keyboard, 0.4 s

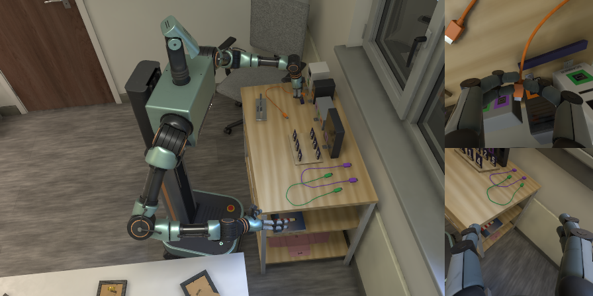R 95 1416 778, 74 49 45, 65 -38 -65, 126, tips 0 -75 146, 12 74 147, -12 74 147. L 316 1482 1568, 22 97 4, 31 -11 95, 7, tips 0 15 130, 12 -7 131, -12 -13 131. Base. Camera 1558, -6 77 63, 100 8 0

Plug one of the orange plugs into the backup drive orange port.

L> d12 f20 w16 k5 q18 j3 x7
